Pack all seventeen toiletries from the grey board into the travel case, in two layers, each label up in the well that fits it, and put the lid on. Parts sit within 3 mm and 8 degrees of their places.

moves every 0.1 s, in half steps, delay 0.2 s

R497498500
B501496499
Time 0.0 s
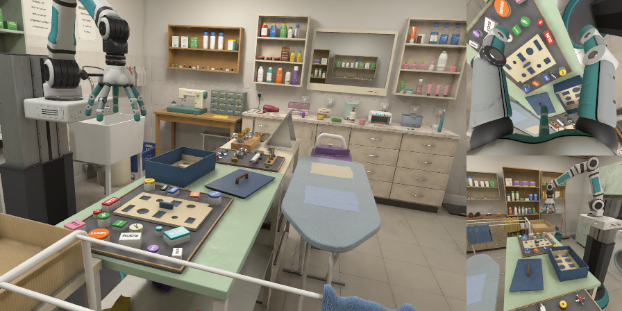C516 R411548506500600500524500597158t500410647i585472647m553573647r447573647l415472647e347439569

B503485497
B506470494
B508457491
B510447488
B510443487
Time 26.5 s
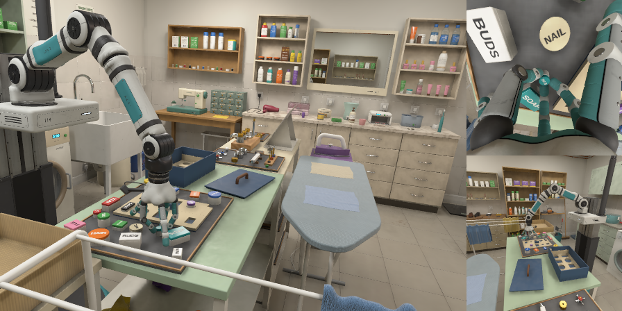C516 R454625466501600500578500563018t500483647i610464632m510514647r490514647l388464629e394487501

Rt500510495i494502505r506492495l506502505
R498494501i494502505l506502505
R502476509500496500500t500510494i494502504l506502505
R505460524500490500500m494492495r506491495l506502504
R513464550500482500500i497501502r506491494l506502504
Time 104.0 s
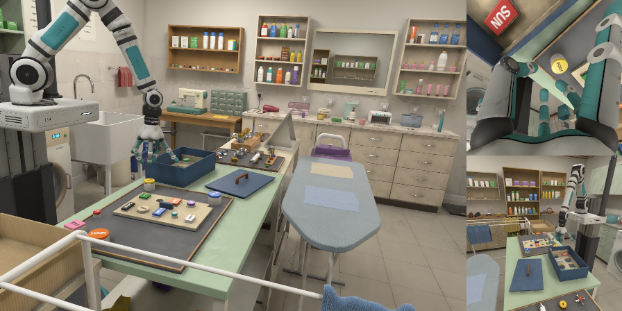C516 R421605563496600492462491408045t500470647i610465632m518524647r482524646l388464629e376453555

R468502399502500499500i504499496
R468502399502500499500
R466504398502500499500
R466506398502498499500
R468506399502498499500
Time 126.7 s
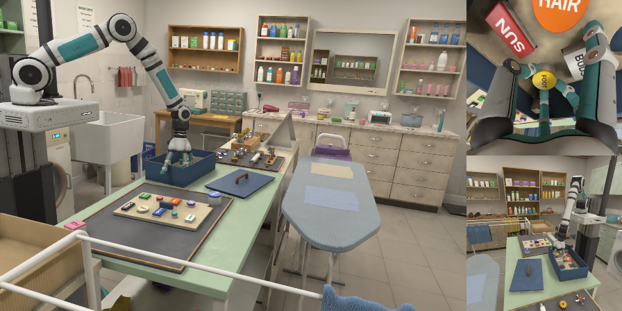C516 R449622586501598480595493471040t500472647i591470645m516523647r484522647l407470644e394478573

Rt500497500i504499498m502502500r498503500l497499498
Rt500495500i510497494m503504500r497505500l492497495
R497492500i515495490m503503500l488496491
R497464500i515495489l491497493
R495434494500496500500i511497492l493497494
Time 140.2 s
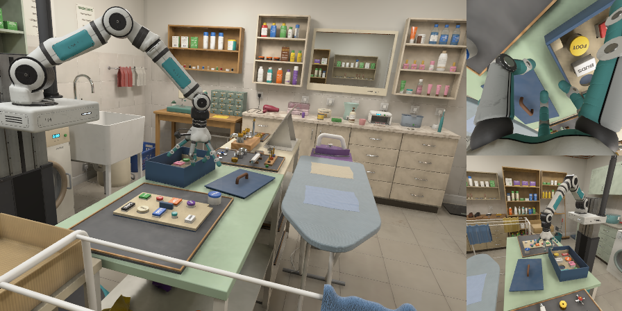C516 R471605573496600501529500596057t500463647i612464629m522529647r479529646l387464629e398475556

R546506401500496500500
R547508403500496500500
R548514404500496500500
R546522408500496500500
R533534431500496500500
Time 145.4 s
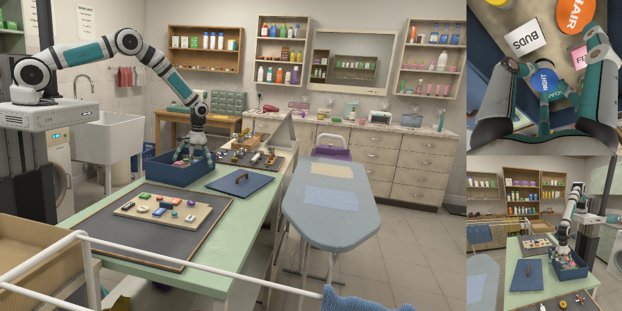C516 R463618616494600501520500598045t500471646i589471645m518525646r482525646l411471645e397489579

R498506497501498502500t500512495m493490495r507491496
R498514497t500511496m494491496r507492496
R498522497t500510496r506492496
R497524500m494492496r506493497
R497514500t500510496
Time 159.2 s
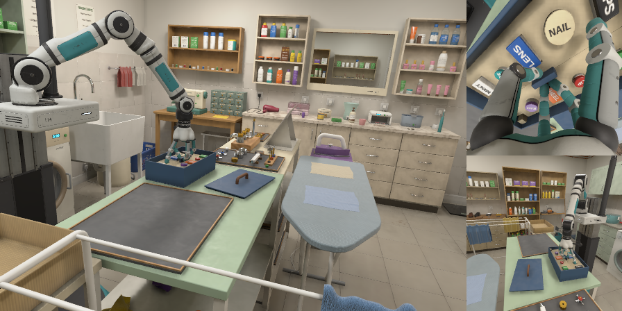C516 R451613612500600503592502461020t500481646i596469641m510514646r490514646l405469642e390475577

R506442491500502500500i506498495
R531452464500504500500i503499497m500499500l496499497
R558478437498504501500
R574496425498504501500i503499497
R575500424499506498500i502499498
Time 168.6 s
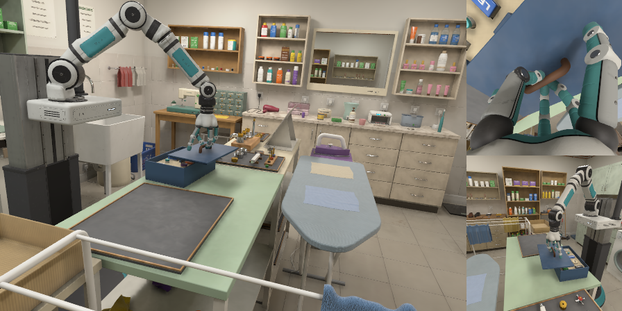C516 R474595605501600500591499458008t500488646i589471645m506510645r493510645l410471644e399463591

R417506522
R441520514501498502500
R468522507501498502500
R486510501m490477483r510477483
hold
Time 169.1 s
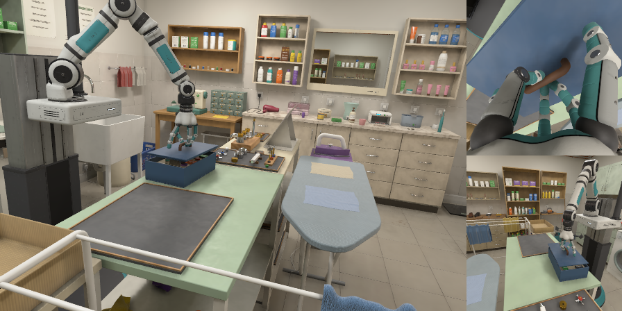C516 R452597612501600499592499461008t500488646i589471645m506510645r493510645l410471644e390455594

hold
hold
R500502497499500498500
R500508497498500497500
R499510496
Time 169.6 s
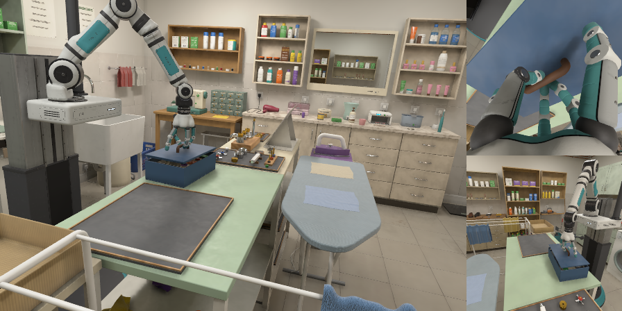C516 R450598612500600500592500461008t500488646i589471645m507510645r493510645l410471644e390455595

R496510498499500498500
R495506504m491476483
R495500506
R496500505
R497506500504500502500
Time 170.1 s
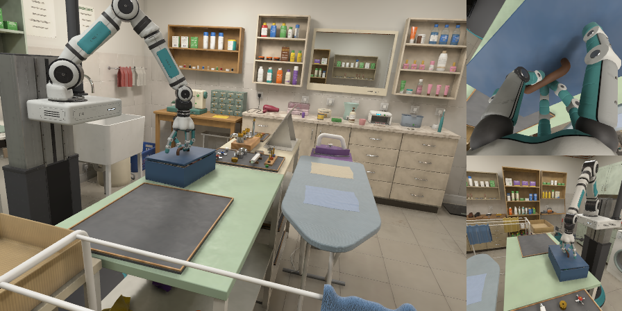C516 R450602612502600498592498461008t500488646i589471645m507510645r493510645l410471644e391456596

R499506496
R500504497504500502500
R499502498t500529477r509477483
R498502497
hold
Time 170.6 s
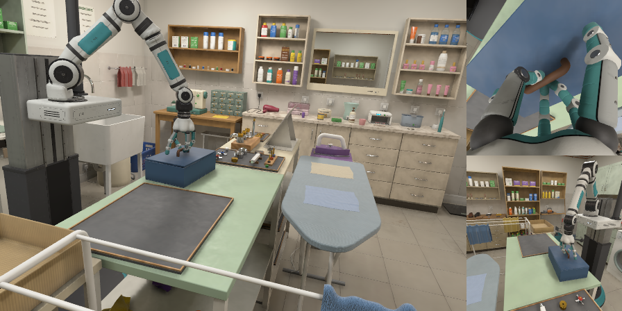C516 R450603612500600500592500461008t500488646i589471645m507510645r493510645l410471644e393458596

R498498497
hold
Rm492477484r508477484
Rt500523484m494482488r507482488
Rt500508496m498493497r502494497
R498500497500498500500t500499500m500501500r500501500
hold
R496500498500500500500t500500499m500501499r499501499
Rt500500499m501500499
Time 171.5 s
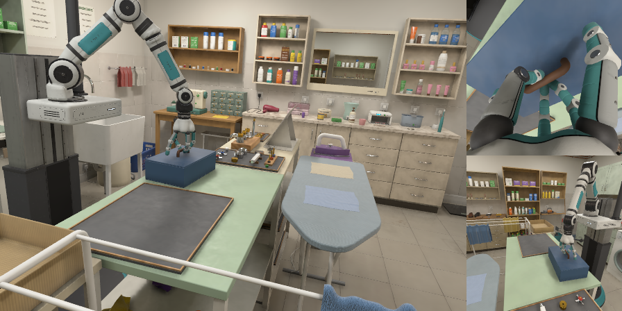C516 R451604612500600501592500462010t500486647i589471645m507510646r493510646l410471644e393458595

Rt500497500i502499499m502502500r498502500l498499499
Rt500493500i509497495m505506501r495506501l491497496
Rt500489500i516495491m508509501r493509501l487496493
Rt500488500i516495490m508510501r492510501l487496492
R499492498t500489501i514495490m507510501r492510501l488496491
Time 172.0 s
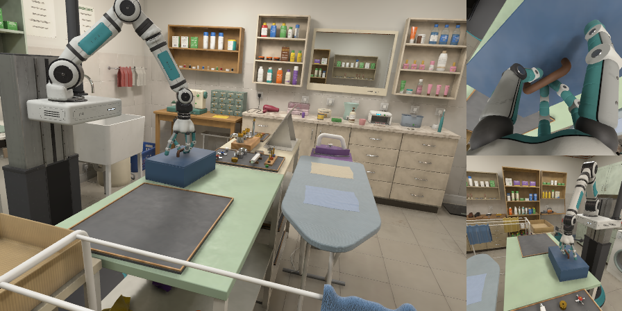C516 R450604612500600501592500462021t500481646i594470643m510515646r490515646l405469642e393458595

R497464500t500489501i509497493m507510501r492510501l489496491
R493434498t500489500i506498495m507510500r493510500
R478412494r495507500l495498496
R463406490
R440418487t500498500
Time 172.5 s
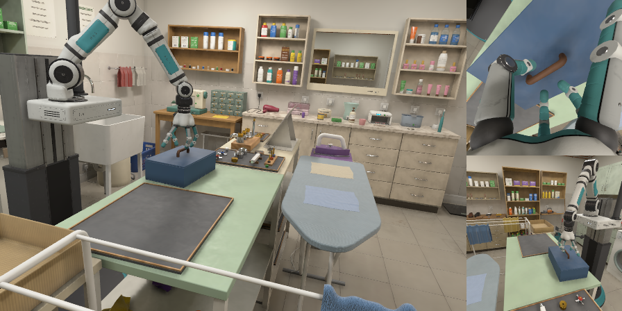C516 R450595612500600501592500462057t500463647i612464630m521529647r479529646l389464631e389454594

R422440483i501500499
R421468481
R432488483
R460498490
R485498496i502499498
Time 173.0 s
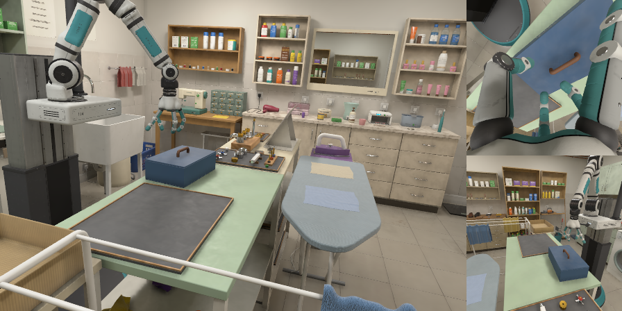C516 R433579608501600501592500462064t500460647i612464630m523532647r477532647l387463629e368441589

hold
hold
Ri500500499
hold
Ri500500499
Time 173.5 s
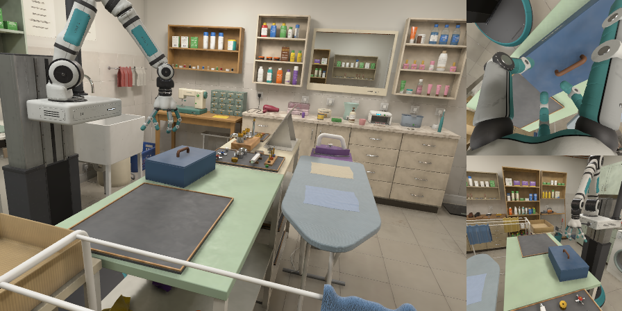C516 R430579608500600501592500462064t500460647i613463629m523532647r477532647l387463629e364440588

R500500497i502499498
Ri502499498
hold
R496498498i504499496
Ri504499496
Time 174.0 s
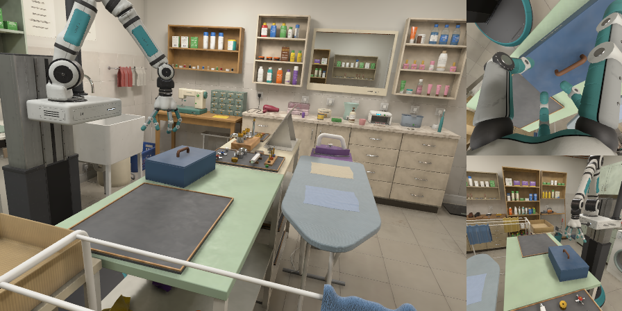C516 R430579607500600501592500462064t500460647i610464632m523532647r477532647l387463629e365440588

hold
Ri503499497
hold
hold
hold
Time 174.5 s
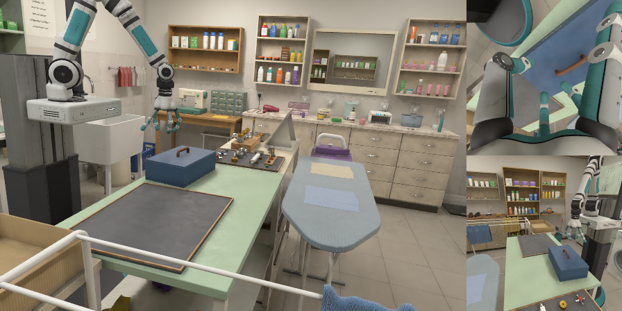C516 R430579607500600501592500462064t500460647i610464632m523532647r477532647l387463629e365440588

hold
hold
hold
hold
hold
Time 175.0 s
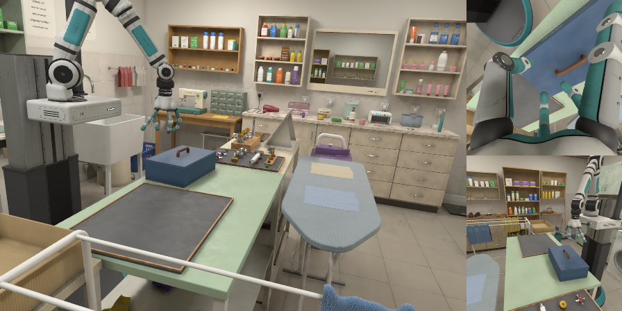C516 R430579607500600501592500462064t500460647i610464632m523532647r477532647l387463629e365440588

done
